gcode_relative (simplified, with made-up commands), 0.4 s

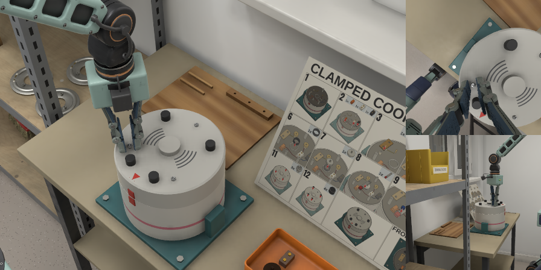R 395 42 921, 0 0 -100, 89 -46 0, 15. Base. Camera 43 -602 1754, 42 51 -75, 76 -65 -2

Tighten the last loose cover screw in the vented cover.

G91 G1 X-0.5 Y-0.2 Z-0.2 A-0.1 B0.0 C47.0 S15.0
